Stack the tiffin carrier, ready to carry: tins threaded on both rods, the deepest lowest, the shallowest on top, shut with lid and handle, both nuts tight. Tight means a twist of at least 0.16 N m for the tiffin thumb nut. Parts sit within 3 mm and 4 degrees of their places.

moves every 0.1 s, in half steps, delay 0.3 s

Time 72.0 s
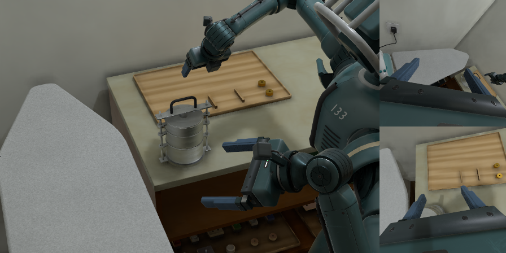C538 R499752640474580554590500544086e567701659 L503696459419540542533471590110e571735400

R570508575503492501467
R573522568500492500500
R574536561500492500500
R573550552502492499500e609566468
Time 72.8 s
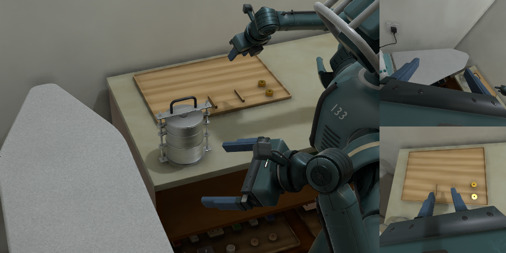C538 R528761670467579551583499556040e617728661 L503696459419540542533471590110e571735400

R566572537500494500500e574518444
R564572534502496499500
R560570530503496501500e550474466
R544560523501496502500e530454487
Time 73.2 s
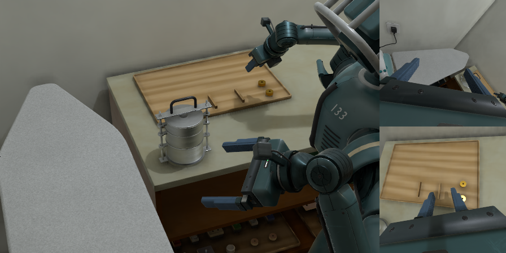C538 R543777678464579549580499560040e636736650 L503696459419540542533471590110e571735400

R526550512e511470498
R509532504e498496501
R501514502
hold
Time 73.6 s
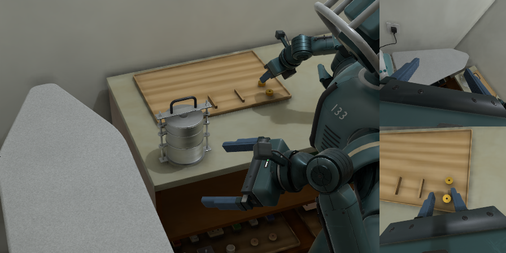C538 R554791684462579549578499562040e647732643 L503696459419540542533471590110e571735400

hold
R501516497499500498500e495492508
R500532496e486488515
R499536498e487496513
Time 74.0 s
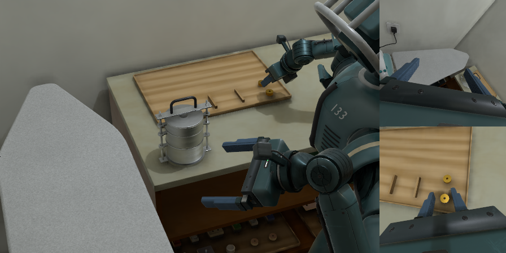C538 R555794685462579549578499562040e647731643 L503696459419540542533471590110e571735400

R500532500
R500520500
R502512499
hold
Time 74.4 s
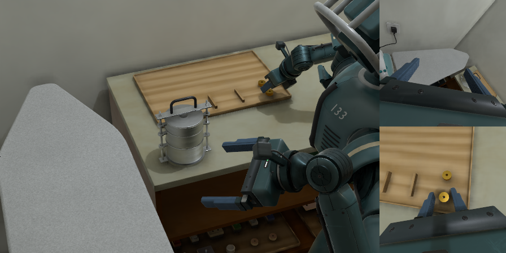C538 R555801684463579548578499562040e645730645 L503696459419540542533471590110e571735400

hold
R500500500500500500460
hold
hold
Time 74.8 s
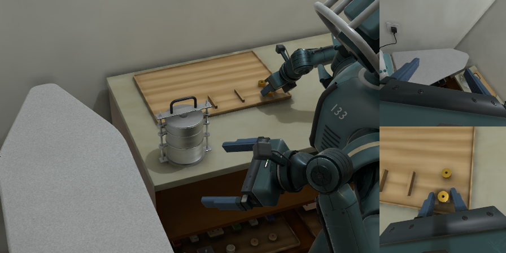C538 R555803684463579548578499562040e644731645 L503696459419540542533471590110e571735400

hold
hold
hold
hold
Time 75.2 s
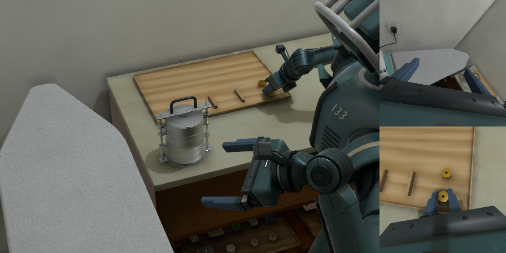C538 R555803684463579548578499562024e644731645 L503696459419540542533471590110e571735400

hold
R499478498
R494456494500496500500e508482498
R478444471500486500500e504480500
R461442446500476500500e499478505
R449446430500470500500e488476514
R443450424500466500500e481480518
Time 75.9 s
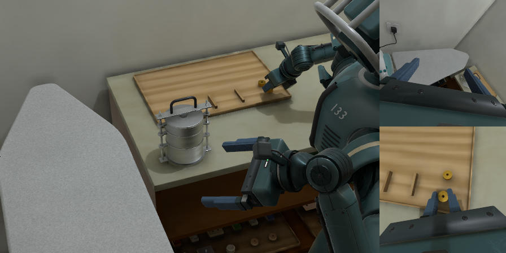C538 R554798683462579548578499563023e645729645 L503696459419540542533471590110e571735400

R444452422500466500500e477484520
R444452422500466500500e475484524
R444452422498464501500e466488525
R443450420498464501500e463494527
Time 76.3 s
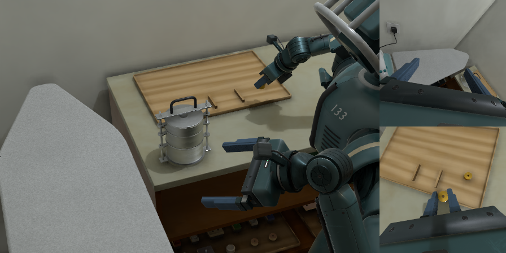C538 R544786670453579539563499578023e643724648 L503696459419540542533471590110e571735400

R446450421500466500500e453494530
R446452421500466500500e445494533
R446452421500464500500e438494532
R445452419498464501500e431492532
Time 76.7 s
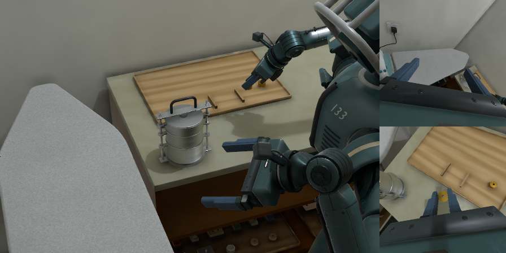C538 R532776652445580525540500592023e636721653 L503696459419540542533471590110e571735400

R446454421498466501500e424494529
R446452421500466500500
R449454426501468502500
R456462433498470501500
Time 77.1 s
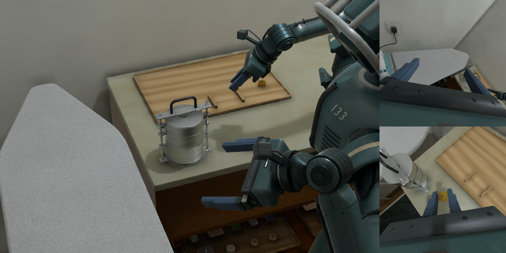C538 R520765635440580509515500599023e622720660 L503696459419540542533472590110e571735400

R470486453498478501500
R485510474500488500500
R494514490
hold
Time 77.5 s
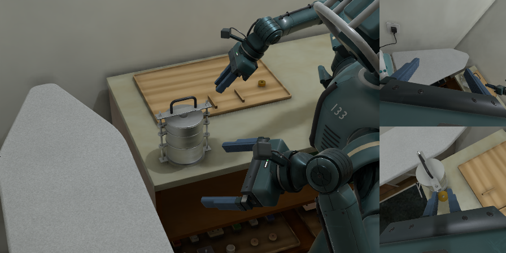C538 R509756618440580494491500600023e604717665 L503696459419540542533471590110e571735400

hold
hold
R498500501
R493500500
